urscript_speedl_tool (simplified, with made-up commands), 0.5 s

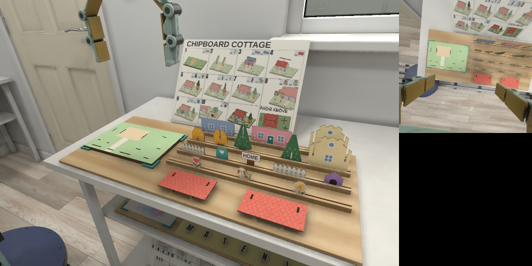R -143 106 526, 0 100 0, 89 0 -46, 176. Base. Camera 382, -3 47 88, 100 6 0

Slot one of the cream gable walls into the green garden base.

speedl(in_tool([0.013, 0.030, -0.004, 0.00, 0.00, 0.03]), a=5)
rq_move(60)
set_base([0.000, 0.000, 0.000])
